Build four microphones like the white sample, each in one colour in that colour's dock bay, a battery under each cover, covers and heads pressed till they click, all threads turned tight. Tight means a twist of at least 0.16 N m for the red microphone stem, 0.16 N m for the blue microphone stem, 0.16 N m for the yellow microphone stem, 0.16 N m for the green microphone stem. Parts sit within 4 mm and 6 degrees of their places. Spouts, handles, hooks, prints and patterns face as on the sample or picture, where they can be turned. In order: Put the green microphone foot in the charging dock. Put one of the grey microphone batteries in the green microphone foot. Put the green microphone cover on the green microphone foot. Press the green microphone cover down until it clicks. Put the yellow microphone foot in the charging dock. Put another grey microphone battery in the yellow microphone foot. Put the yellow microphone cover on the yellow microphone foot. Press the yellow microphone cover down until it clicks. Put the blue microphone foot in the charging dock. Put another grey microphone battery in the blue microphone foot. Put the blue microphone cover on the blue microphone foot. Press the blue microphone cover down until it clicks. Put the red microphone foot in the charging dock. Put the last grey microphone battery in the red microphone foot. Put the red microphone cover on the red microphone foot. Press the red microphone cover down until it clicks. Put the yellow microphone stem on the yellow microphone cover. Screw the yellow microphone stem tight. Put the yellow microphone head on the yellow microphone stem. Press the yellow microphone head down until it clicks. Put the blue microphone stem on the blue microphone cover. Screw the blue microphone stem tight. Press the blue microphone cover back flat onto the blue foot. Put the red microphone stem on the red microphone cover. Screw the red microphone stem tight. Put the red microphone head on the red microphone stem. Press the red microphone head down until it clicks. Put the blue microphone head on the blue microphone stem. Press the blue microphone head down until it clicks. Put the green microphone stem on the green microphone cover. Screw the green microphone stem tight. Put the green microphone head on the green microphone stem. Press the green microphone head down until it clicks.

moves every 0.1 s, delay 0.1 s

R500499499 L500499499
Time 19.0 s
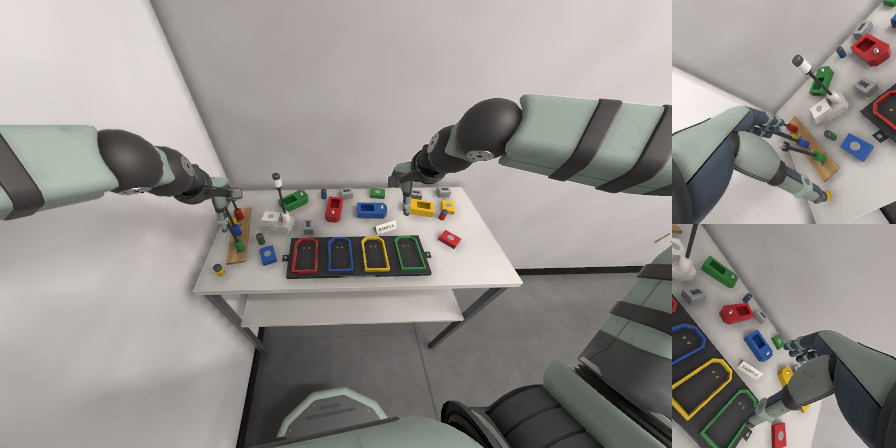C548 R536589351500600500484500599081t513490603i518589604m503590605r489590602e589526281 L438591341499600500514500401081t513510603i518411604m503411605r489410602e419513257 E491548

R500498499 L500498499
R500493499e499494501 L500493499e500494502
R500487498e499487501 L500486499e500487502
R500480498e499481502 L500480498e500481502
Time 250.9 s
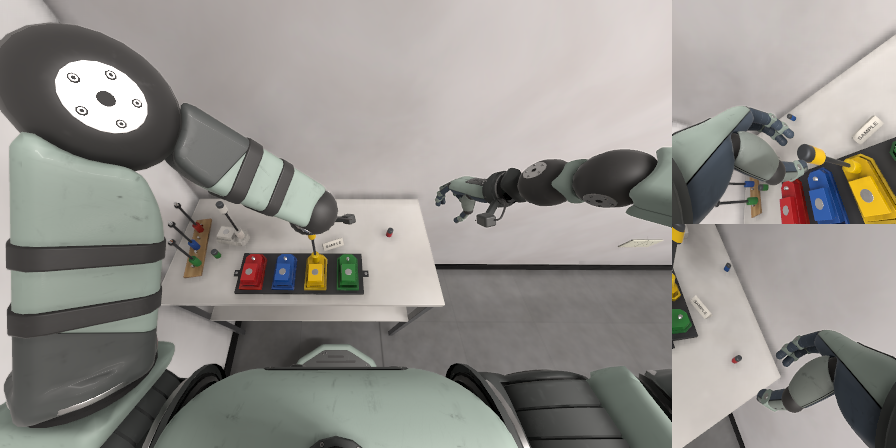C556 R566607330499600500458500591043t513511604i520567606m506567605r492534555e606525253 L481624331498600501532501405031t513482604i520439606m505439605r492466555e457522289 E500556

hold
L499499499t500498500i500503500m500502500
Lt500495500i500506500m500506500
Lt500492500i500509500m500509500
Lt500489500i500506500m500511500
Lt500495500i500507500m500506500
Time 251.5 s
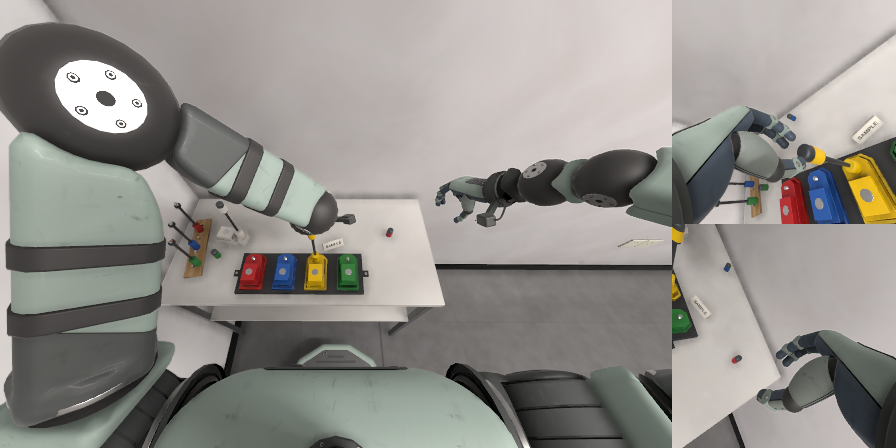C556 R566607330499600500458500591043t513511604i520567606m506567605r492534555e606525253 L481624331498600501532501405019t513477605i520446606m505445606r492466555e457522289 E500556

Lt500496500i500505500m500505500
Lt500500499i500502499m500501499
Lt501487496i499507498m499507497r500500499
L499500499t500499500i500501500m500501500r500500501
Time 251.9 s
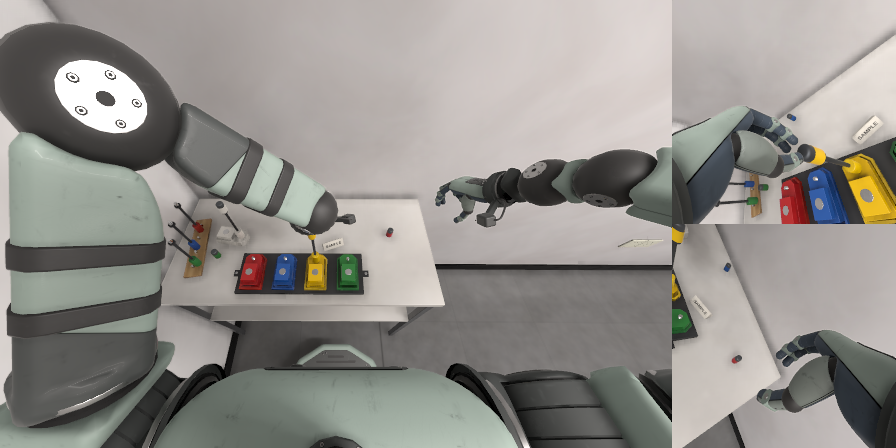C556 R566607330499600500458500591043t513511604i520567606m506567605r492534555e606525253 L481624331498600501532501405008t513472604i520451605m505451605r492466555e457522289 E500556

L500504499499500499500t500499500i499501500m500501500r500499500
L501508499t501487494i498508497m500507497r500500499
L500509499t499501501i500499500m500499500r500500499
L500508499r500501500
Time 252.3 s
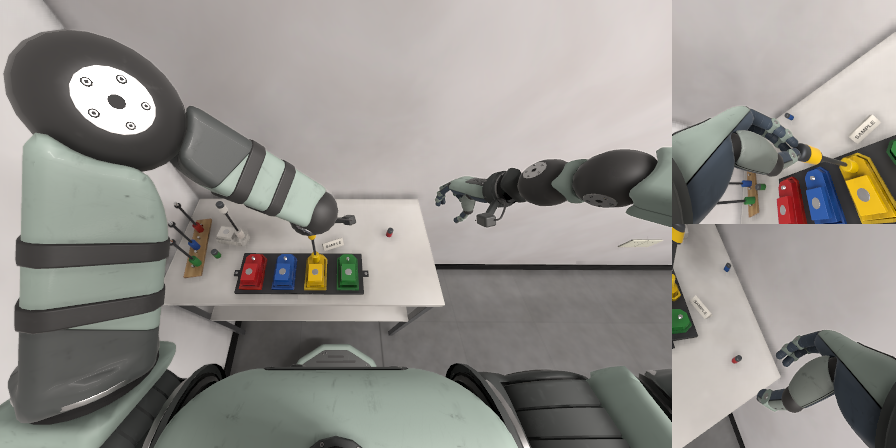C556 R566607330499600500458500591043t513511604i520567606m506567605r492534555e606525253 L481627332499600500532500405000t513464602i519456604m505456603r492466555e457523290 E500556

L499507499m500495502r500500501
L499510498t500506502i501495502
L499513498t500507502i501495502
L499516498t500508503
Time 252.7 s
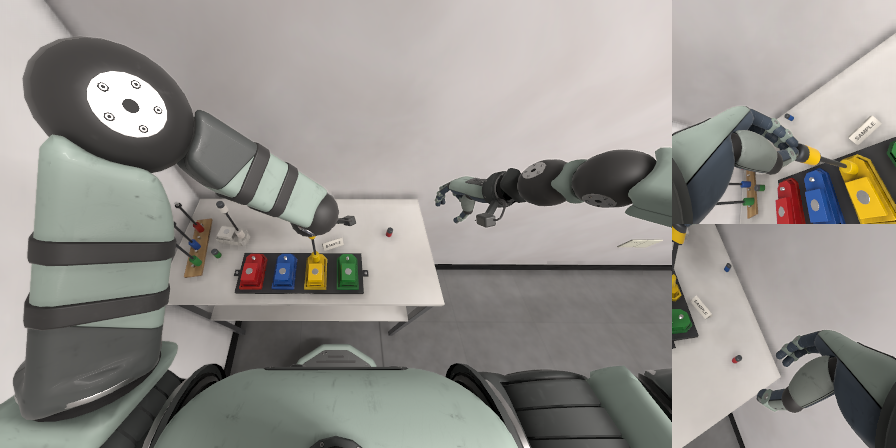C556 R566607331499600500458500591043t513511604i520567606m506567605r492534555e606525254 L481627333499600501532501405000t513464603i519455604m505454604r492466556e457524292 E500556

Lt500509503i502494502m500497502
L499515498t500511503i502493502
L499510499t500512503m501496502
L499504498t500513503
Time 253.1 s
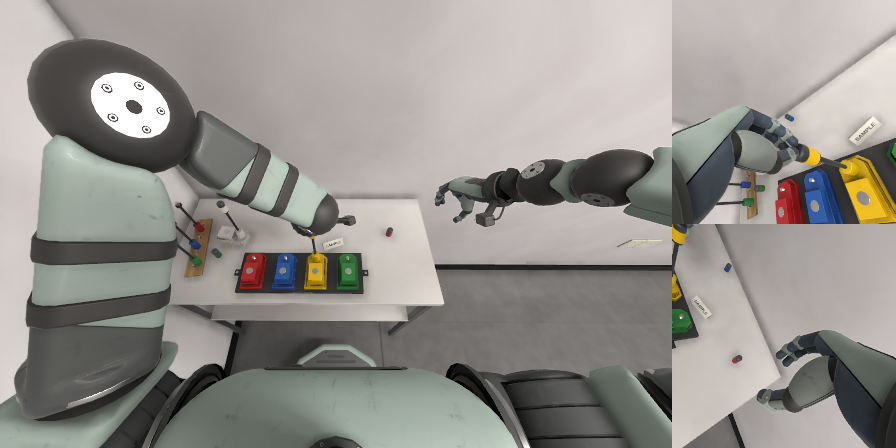C556 R566607331499600500458500591043t513511604i520567606m506567605r492534555e605525255 L481627333499600501532502405000t512464603i520451606m505454604r492466556e458525293 E500556

L499498498t500514504i499501500
L499493497t501514504i499503500
L500492496m500501500
Lt500497499i500502499
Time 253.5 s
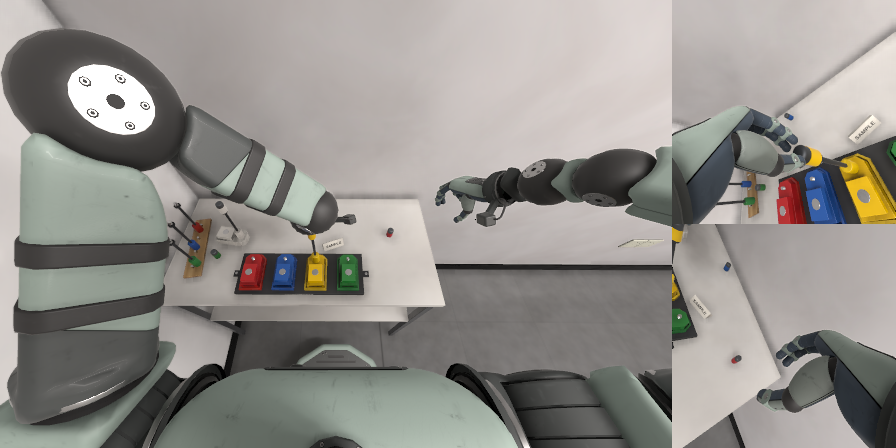C557 R566607330500600500458500591043t513511604i520567606m506567605r492534555e606525252 L481625331499600499532500405015t513477606i520450606m506450606r492466556e457523289 E500556

Lt500492498m499502499
hold
Lt500495499
hold
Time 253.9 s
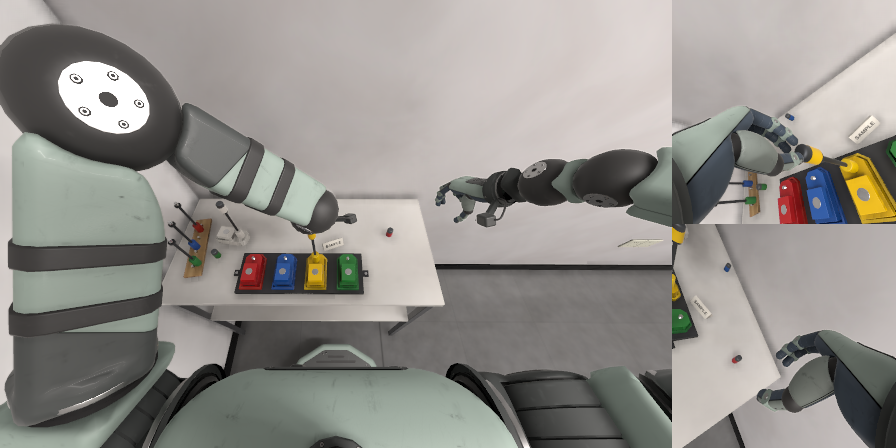C556 R566607331499600500458500591043t513511604i520567606m506567605r492534555e606525253 L481625332499600500532500405007t513471605i520452605m505452605r492466556e457522290 E500556

L498500499
L498500499
hold
hold
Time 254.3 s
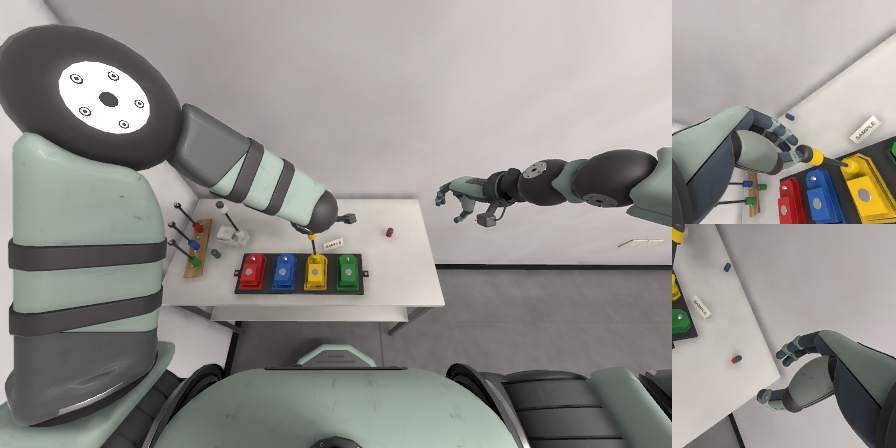C556 R566607330499600500458500591043t513511604i520567606m506567605r492534555e606525253 L481625332499600500532500405005t513470605i520452605m505452605r492466556e457522289 E500556

hold
L491490501500496500500t500502500i500498500m500498500
L480482502500492500500t500505500i500495500m500495500
L462484504500486499500t500509500i500491500m500491500e475493496
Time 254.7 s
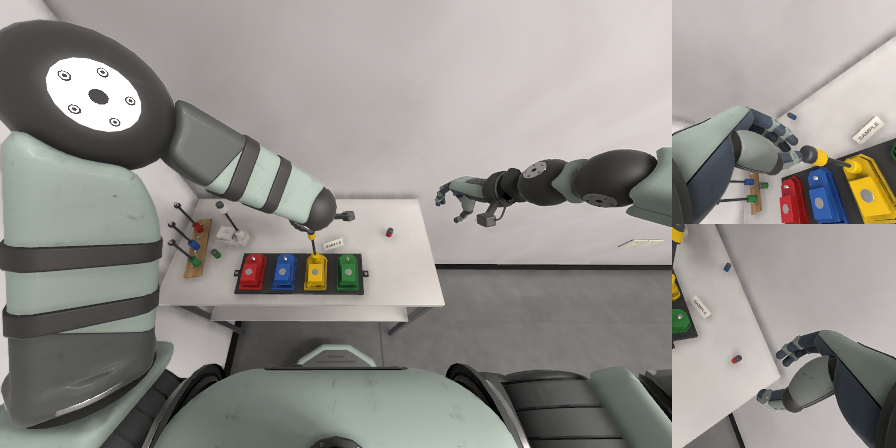C556 R566607330499600500458500591043t513511604i520567606m506567605r492534555e606525252 L479623332499600500535500406007t513470605i520451605m505451605r492466556e456522289 E500556

L446493505500481499500t500511500i500489500m500489500e469499502
L437501507500479500500t500510500i500490500m500490500
L436505508500479500500
L437507509500478500500
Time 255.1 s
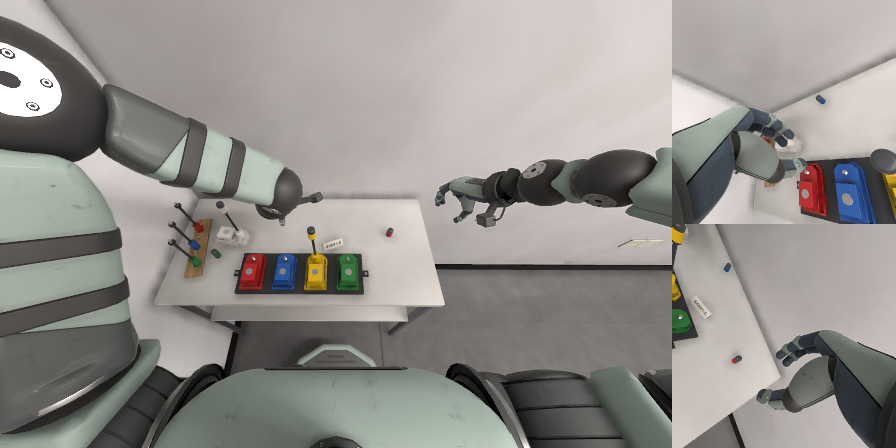C556 R566607331500600500458500591043t513511604i520567606m506567605r492534555e606525253 L458621335499600499558500419029t513481605i520440605m505439605r492466556e444520288 E500556

L437507508500478500500
L437507507500478501500
L437507507500479501500
L437508507500479500500
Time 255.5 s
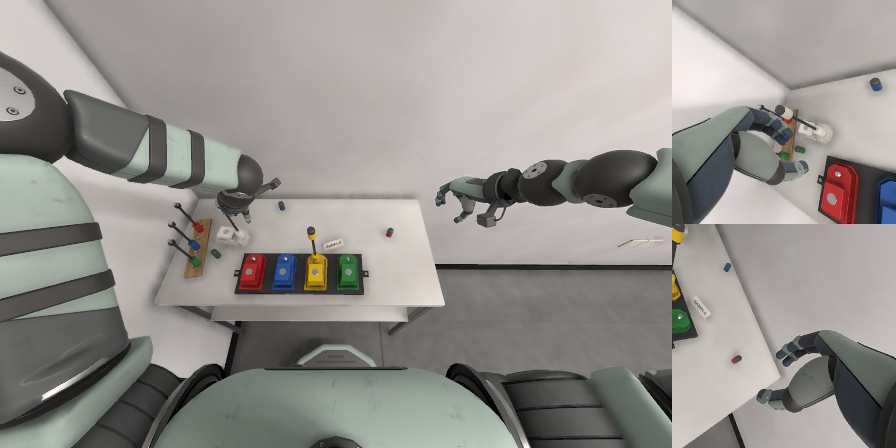C556 R566607330499600500458500591043t513511604i520567606m506567605r492534555e606525253 L432623339500600499581500441033t513483605i520438605m505438605r492466556e432523290 E500556

L437508507500479500500e474518506
L437508508501478500500
L437508508501478501500
L437508508500479501500
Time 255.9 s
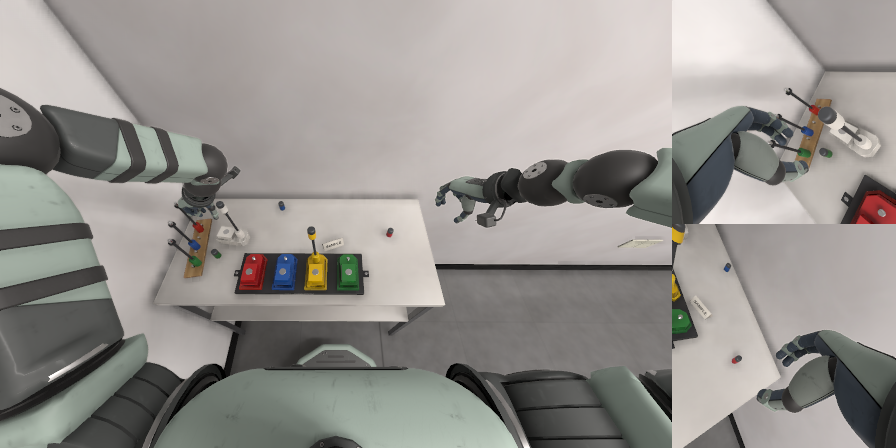C556 R566607330499600500458500591043t513511604i520567606m506567605r492534555e606525253 L407627343501600499595499469033t513483605i520438605m505438605r492466556e422529292 E500556

L438508507500479500500
L439510507500479500500
L442512507501479501500
L454516506501482501500
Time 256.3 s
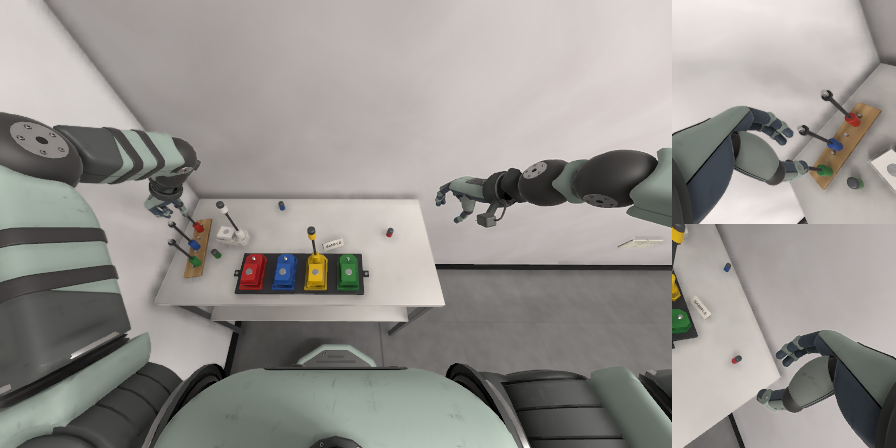C556 R566607330500600500458500591043t513511604i520567606m506567605r492534555e606525253 L381631347501600498600499499033t513483605i520438605m505438605r492466556e416539295 E500556

L468517504501487500500
L484511501500493500500
hold
L501498499
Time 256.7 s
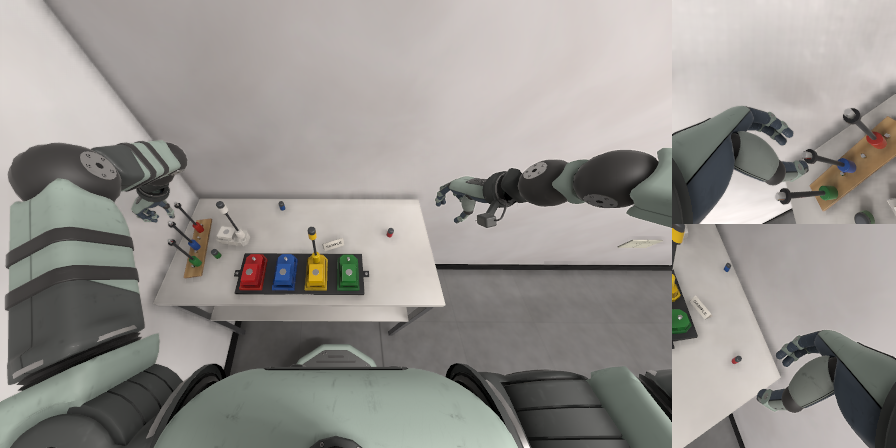C557 R566607330500600500458500591043t513511604i520567606m506567605r492534555e607525252 L370637348501600498599499516033t513483605i520438605m505438605r492466556e415552300 E500556

hold
L500500499
L501509499
L501518498500500501500
